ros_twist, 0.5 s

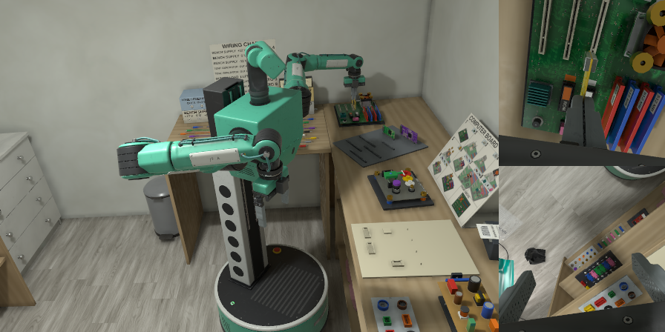R 382 -453 359, 0 0 -100, 0 100 0, 110. L 57 906 118, 0 -1 -100, 84 55 -1, 0. Base. Camera 932 -1243 1085, -53 68 -51, 82 56 -11

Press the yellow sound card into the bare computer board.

right_twist: {linear: {x: 0.000, y: 0.001, z: 0.000}, angular: {x: 0.00, y: 0.00, z: 0.00}}
right_gripper: {position: 0.110}
left_twist: {linear: {x: -0.061, y: 0.116, z: -0.039}, angular: {x: 0.00, y: 0.00, z: -0.08}}
left_gripper: {position: 0.000}
cmd_vel: {linear: {x: 0.000, y: 0.000}, angular: {z: 0.000}}
